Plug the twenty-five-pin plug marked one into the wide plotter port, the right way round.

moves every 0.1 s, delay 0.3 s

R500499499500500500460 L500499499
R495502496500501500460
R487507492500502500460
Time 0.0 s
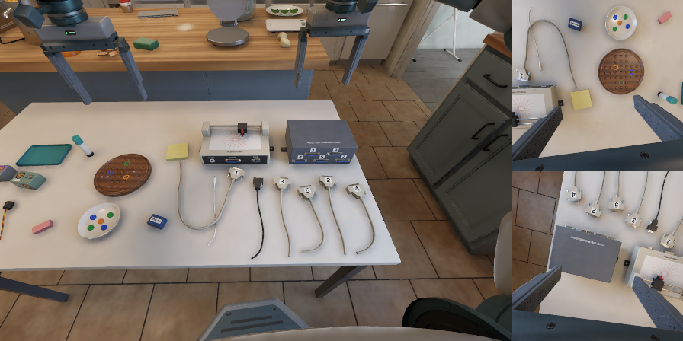C550 R547578394500600500401500488128e608521335 L411578374500600500401500488128e367524302

R474514487500504500480
R462520482500506500500
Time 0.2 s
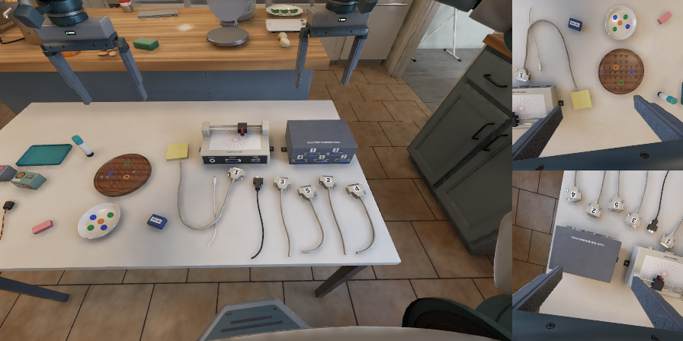C550 R547578394500600500401500488107e608521335 L411578374500600500401500488128e367524302

R453525478500507500500
R449528476500508500500
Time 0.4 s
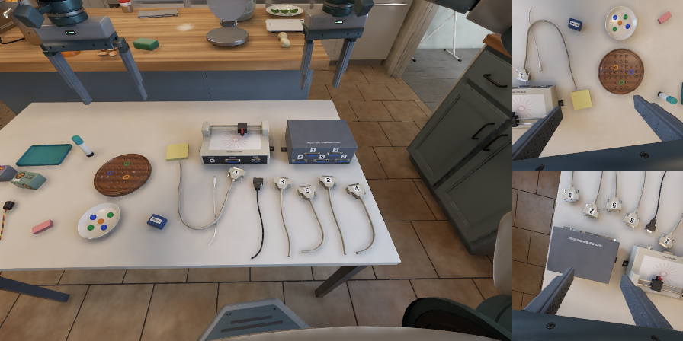C550 R543580392500600500400500490072e607522336 L411578374500600500401500488128e367524302

R449530475500508500500e472509514
R450530476500508501500e470508514
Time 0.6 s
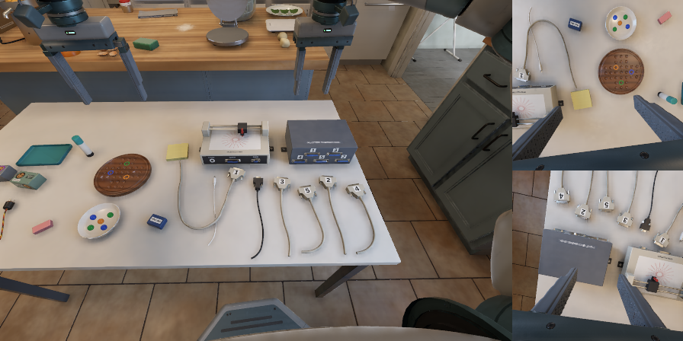C550 R536584389500600500400500494072e604523338 L411578374500600500401500488128e367524302

R451532476500508501500
R451533476500509501500
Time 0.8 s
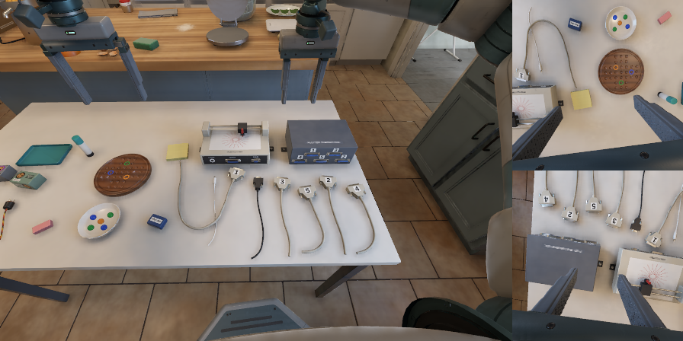C550 R527589385501600500400501499072e599525340 L411578374500600500401500488128e367524302

R452534476500509501500
R453536477500508501500
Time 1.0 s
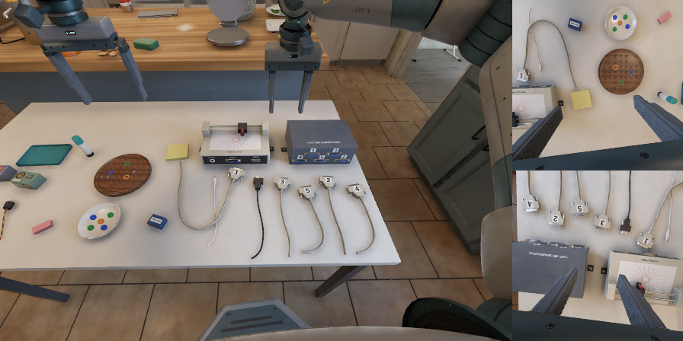C550 R519595381501600500400501504072e594526342 L411578374500600500401500488128e367524302

R454537478500508500500
R455539479500508500500
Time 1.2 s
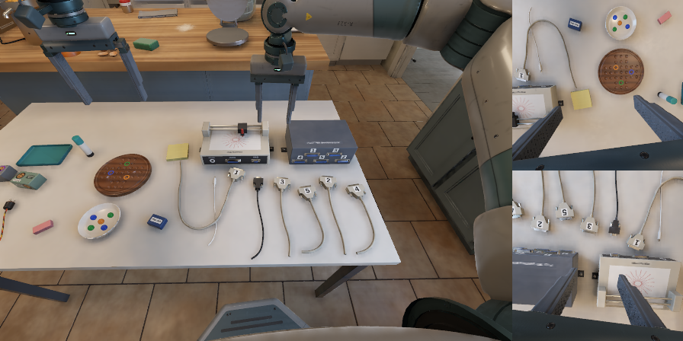C550 R510601377500600500400500509072e589528344 L411578374500600500401500488128e367524302

R458542480500508501500
R461546481500508501500e464524508
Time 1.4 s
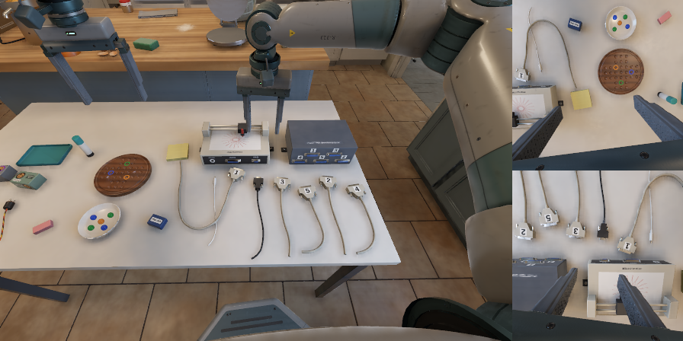C550 R504606374500600500401500513072e586530346 L411578374500600500401500488128e368524302

R469546484500508501500
R477542488500507501500
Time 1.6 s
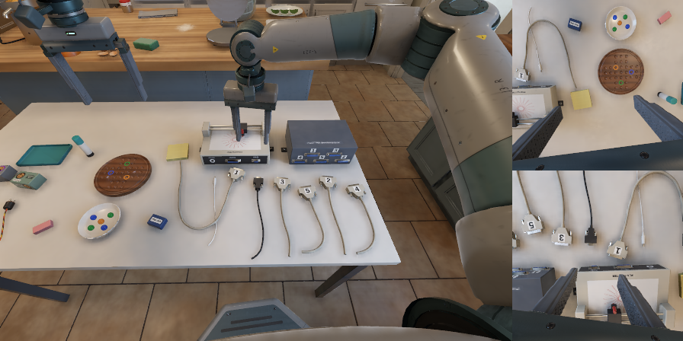C550 R495614370501600500402501519072e576535348 L411578374500600500401500488128e368524302

R486535492501505501500
R492527495501504501500
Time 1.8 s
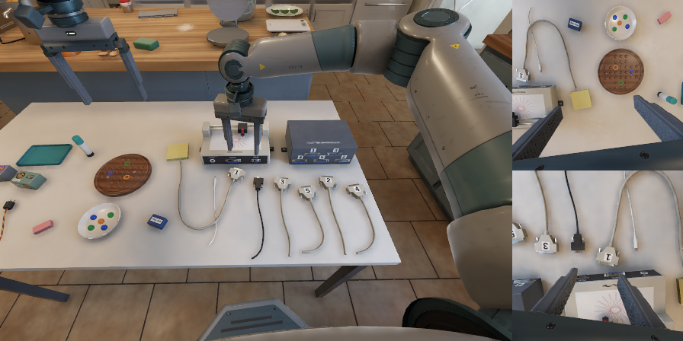C550 R489622367501600499403501524072e570538350 L411578374500600500401500488128e368524302

R497518497
hold
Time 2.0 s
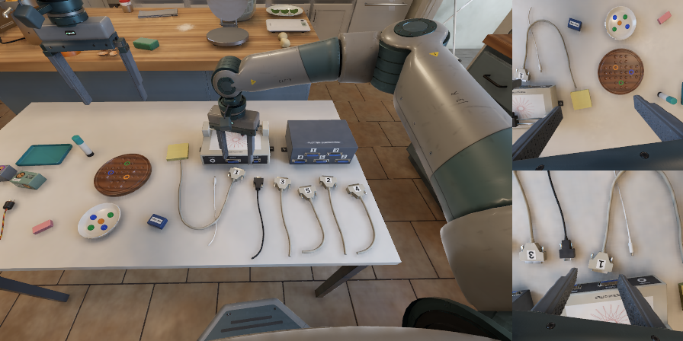C550 R486628366501600499404501526072e568540350 L411578374500600500401500488128e368524302

hold
R501500499500500500500
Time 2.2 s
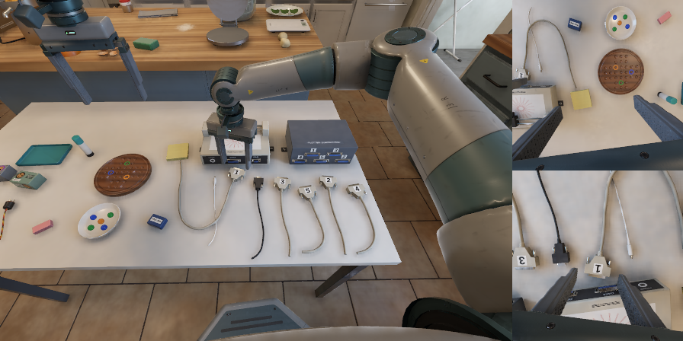C550 R485633365500600500404500529072e566545350 L411578374500600500401500488128e368524302

hold
hold
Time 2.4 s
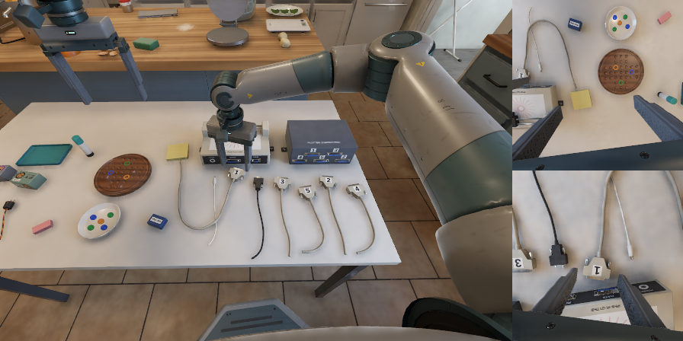C550 R485634365500600500404500529072e566545350 L411578374500600500401500488128e368524302

hold
hold
hold
R502498498
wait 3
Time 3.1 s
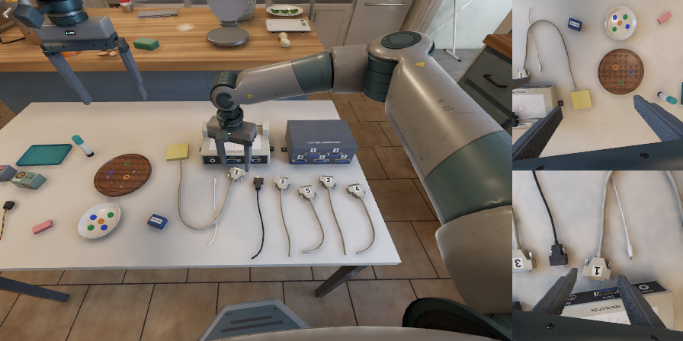C550 R485634365500600500404500529072e566545350 L411578374500600500401500488128e368524302

R501501500
R501513500
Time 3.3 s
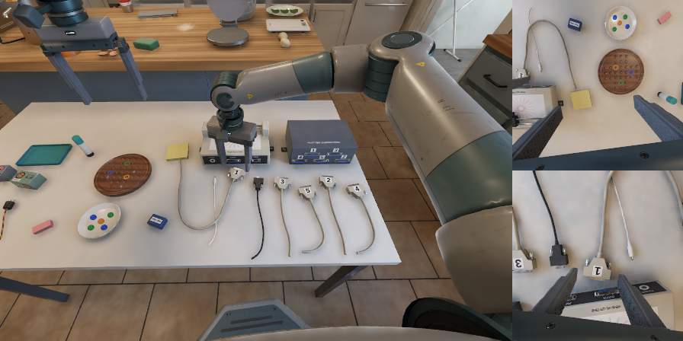C550 R485634365500600500404500529072e566545350 L411578374500600500401500488128e368524302

R500525500
R500528499
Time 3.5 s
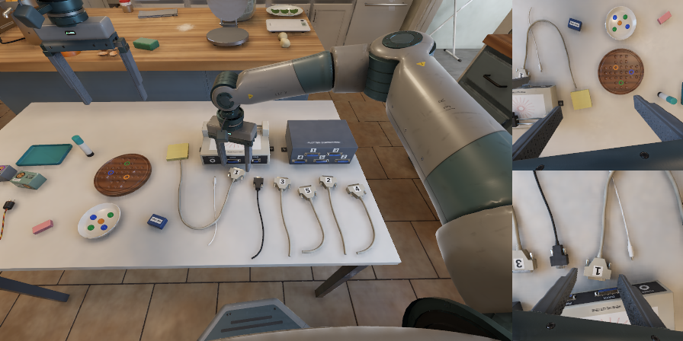C550 R485634365500600500404500529072e566545350 L411578374500600500401500488128e368524302

R500523499
R501514499
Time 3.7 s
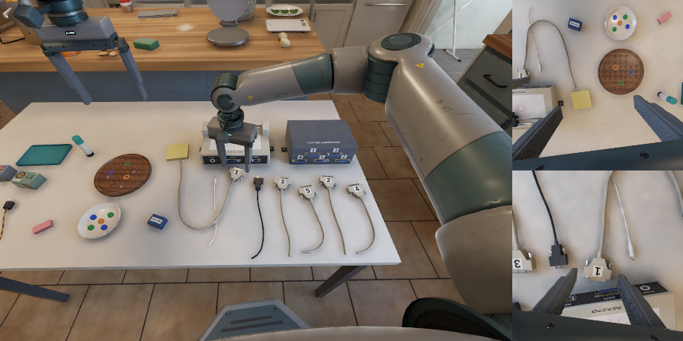C550 R485637365500600500404500529072e566547351 L411578374500600500401500488128e368524302

hold
hold
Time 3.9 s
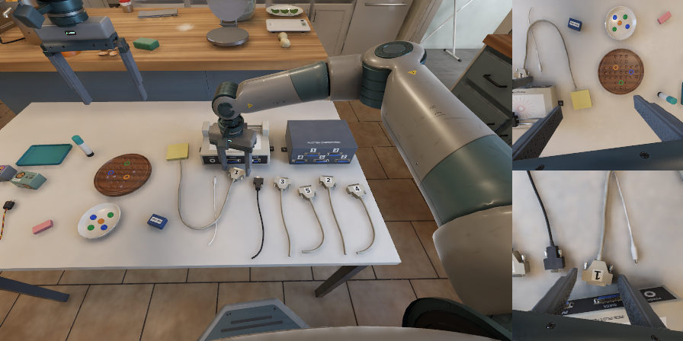C550 R485642365500600500404500529072e565550350 L411578374500600500401500488128e368524301

hold
hold
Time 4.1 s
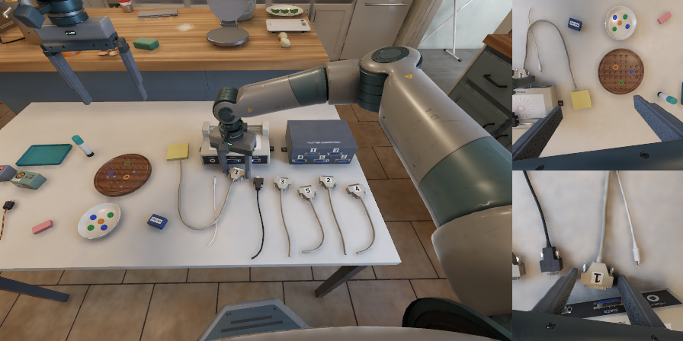C550 R485644365500600500404500529072e565551350 L411578374500600500401500488128e368524302

R501499500500501500460
R501499499500501500460
R501499499500500500460
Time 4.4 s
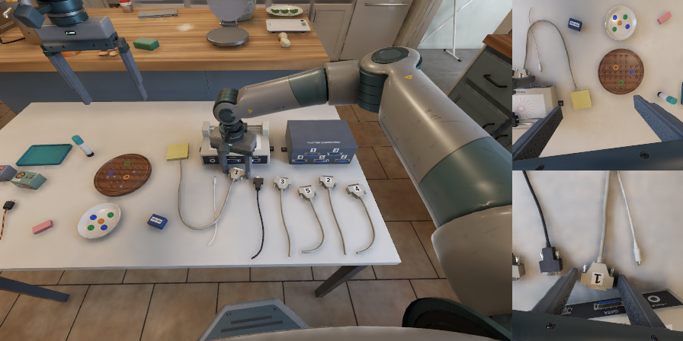C550 R485644365500600500404500529072e565552351 L411578374500600500401500488128e368524302

R501499499500500500490
R501497499500497500490
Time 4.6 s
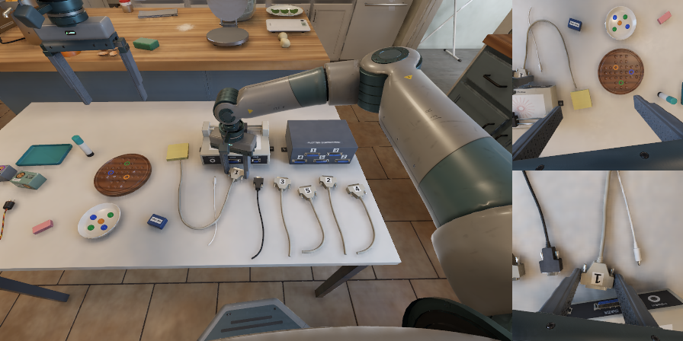C550 R485644365500600500405500530054e565552351 L411578374500600500401500488128e368524302

R500493499500493501490
R499488500500488501500
R498485501500484500500
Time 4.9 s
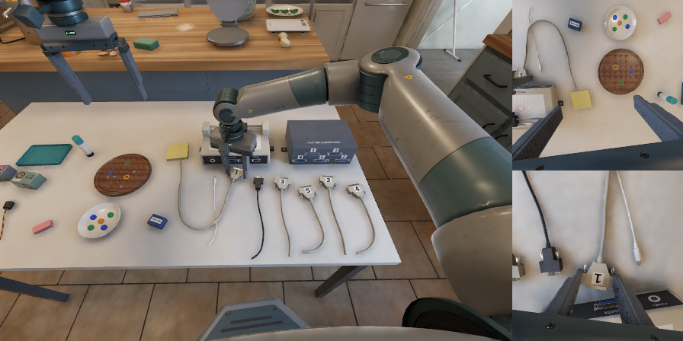C550 R485644365500600500404500530054e565552351 L411578374500600500401500488128e368524302

R496485502500481500500
R492488504500481500500
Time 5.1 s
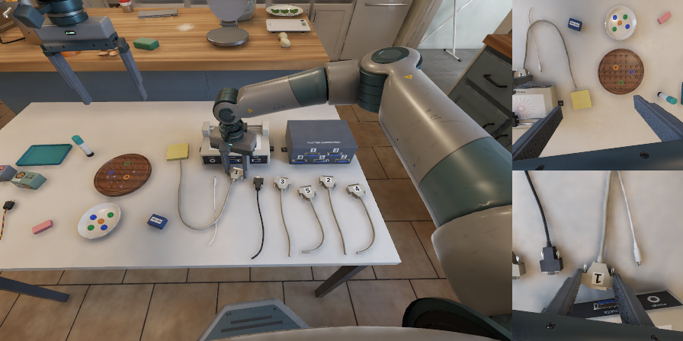C550 R485643365500600500403500525054e566551350 L411578374500600500401500488128e368524302

R491493505500485500500
R493499504500491500500
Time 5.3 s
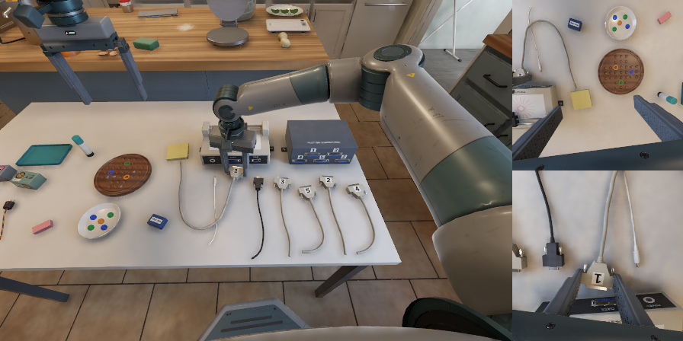C550 R484640365500600500401500516054e565549351 L411578374500600500401500488128e368524302

R497502503
hold
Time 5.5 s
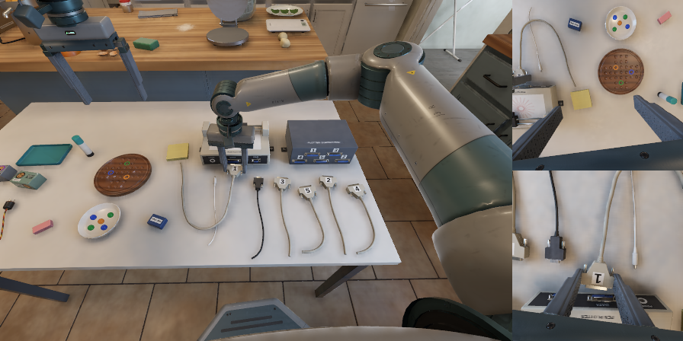C550 R483638366500600500400500504054e563549351 L411578374500600500401500488128e368524302

R501500500
hold
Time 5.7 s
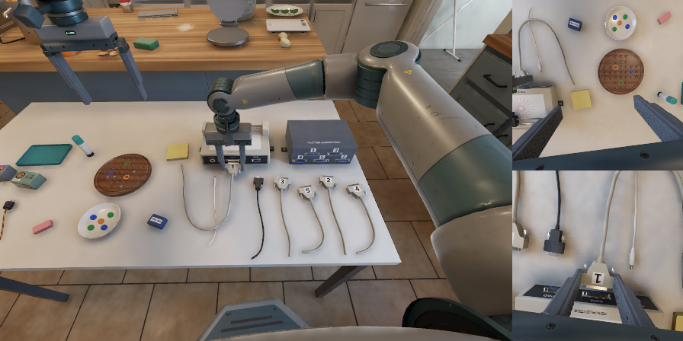C550 R482639367500600500400500499054e562549351 L411578374500600500401500488128e368524302

hold
R501499502
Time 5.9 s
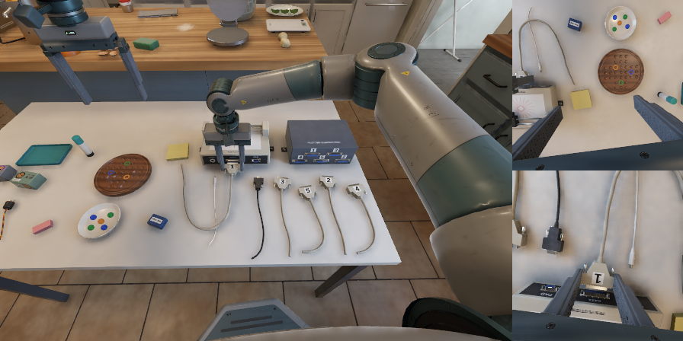C550 R481639367500600500400500499054e562550351 L411578374500600500401500488128e368524302

R501499504
R501499505501500500500
R501499506
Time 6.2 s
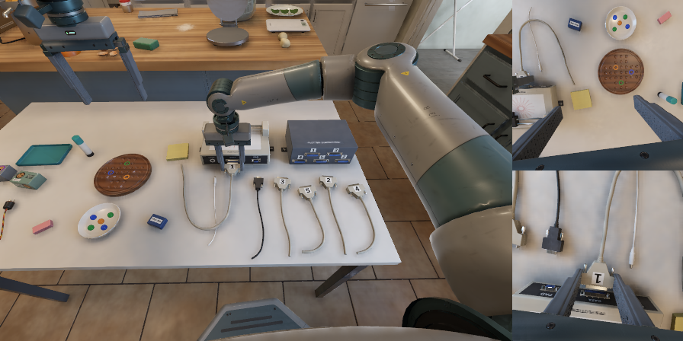C550 R481639368500600500400500499054e562550351 L411578374500600500401500488128e368524302

R501499507502500501500
R501499509502500501500
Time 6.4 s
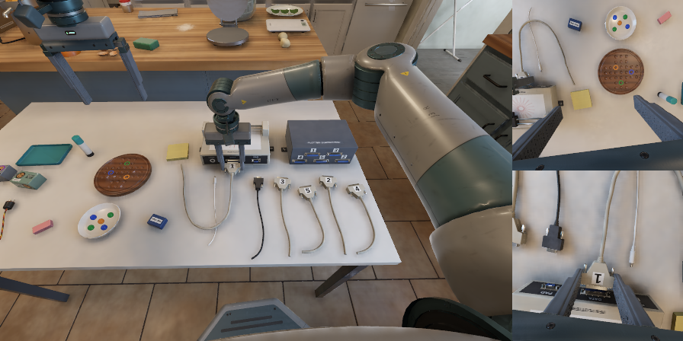C550 R481639369500600500400500499054e562550351 L411578374500600500401500488128e368524302

R501499512503500501500
R501499514504500500500
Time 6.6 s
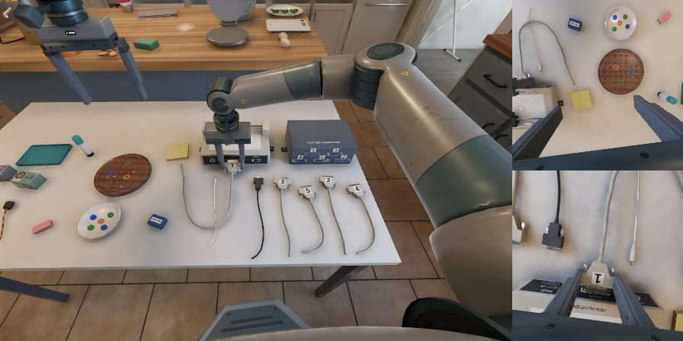C550 R481639369500600500400500499054e562550351 L411578374500600500401500488128e368524302

R500499517
R500499518505500500500
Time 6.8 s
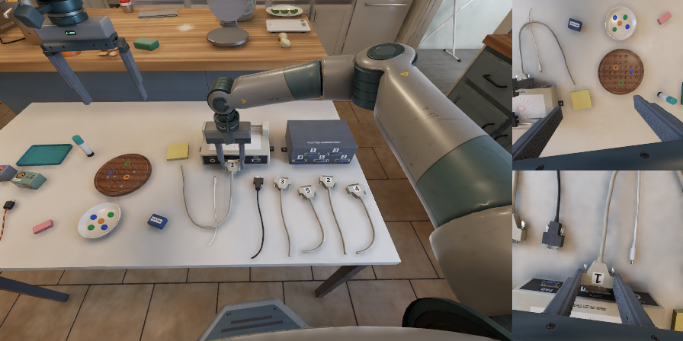C550 R481639370500600500400500499054e562550351 L411578374500600500401500488128e368524302

hold
L501500500
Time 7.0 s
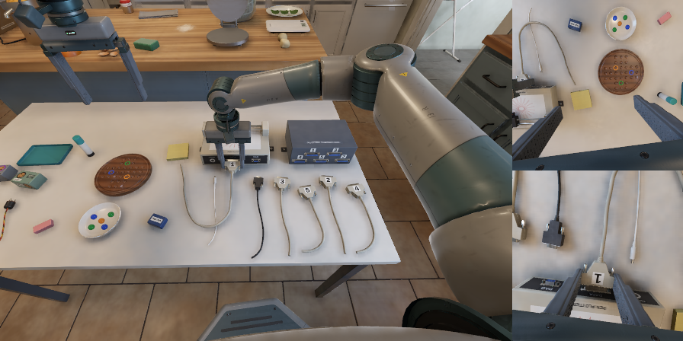C550 R481639371500600500400500499054e561550352 L411578374500600500401500488128e368524303

R501499515 L501500501
hold
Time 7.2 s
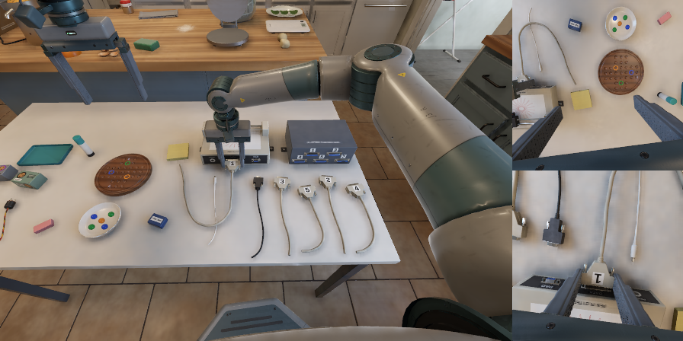C550 R481639372500600500400500499054e561551352 L411578375500600500401500488128e368524303

hold
L501500500
R501499511504500501500
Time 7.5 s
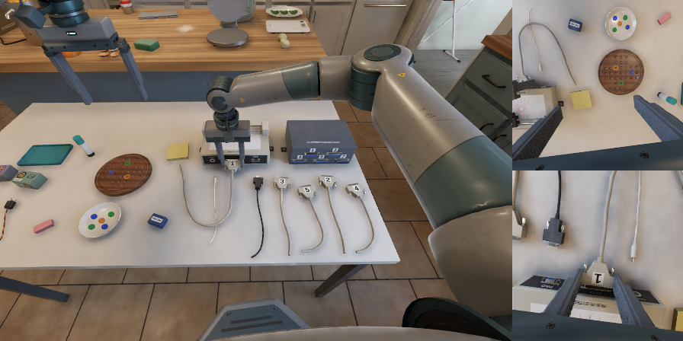C550 R481639372500600500400500499054e561551352 L411578375500600500401500488128e368524303

R501499505502500501500
R501499500501500501500
R501499497500500501500
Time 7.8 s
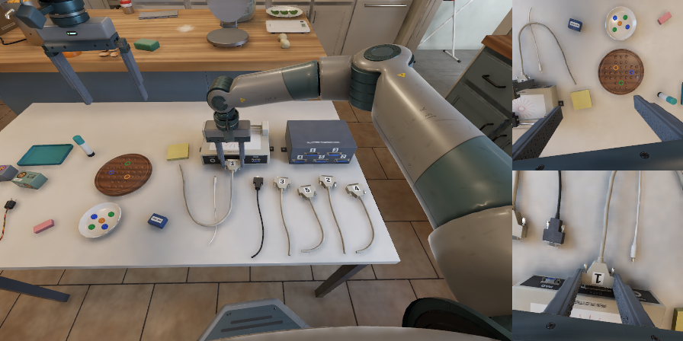C550 R481639372500600500400500499054e561551352 L411578375500600500401500488128e368524303

R501499496
R500499496499500501500 L501498498
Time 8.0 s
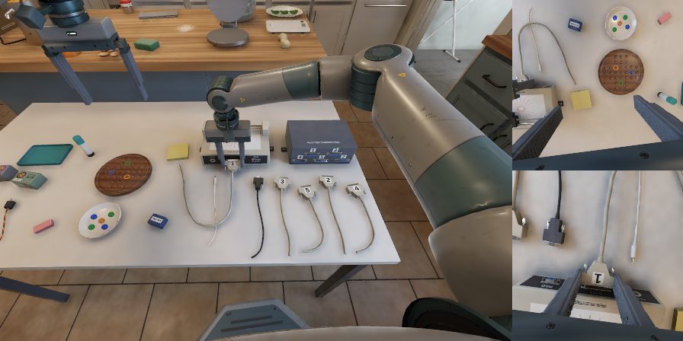C550 R481639371500600500400500499054e561550351 L411578374500600500401500488128e368524303

R501499495
hold
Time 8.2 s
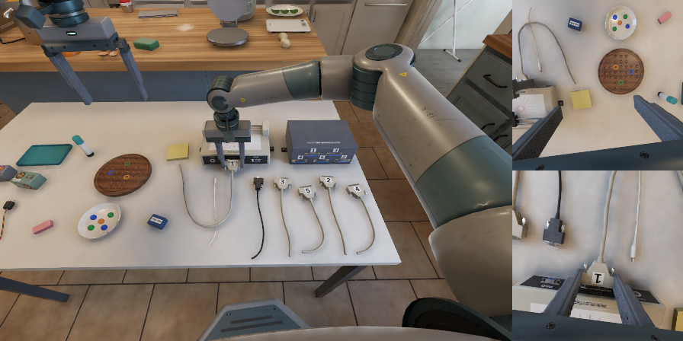C550 R482639371500600500400500499054e562550351 L411578374500600500401500488128e368524302

hold
R501499496499500501524
R501499497500500500500e499500500
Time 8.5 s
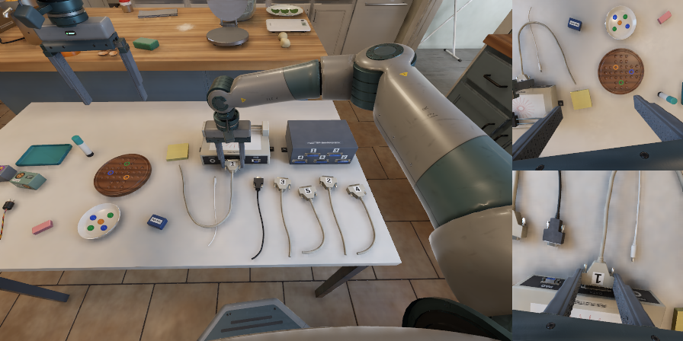C550 R482639370500600500400500499054e562550350 L411578374500600500401500488128e368524301

R501497500e497498500
R500494501e497496500 Le503500503
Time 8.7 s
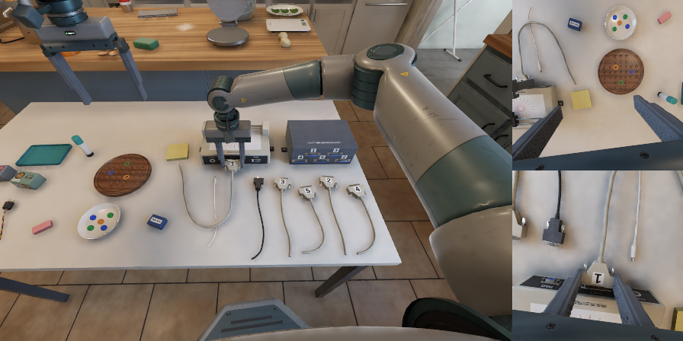C550 R482639370500600500400500499055e562550350 L411578374500600500401500488128e368524301

R500486500e498494500
R501476498e503487499
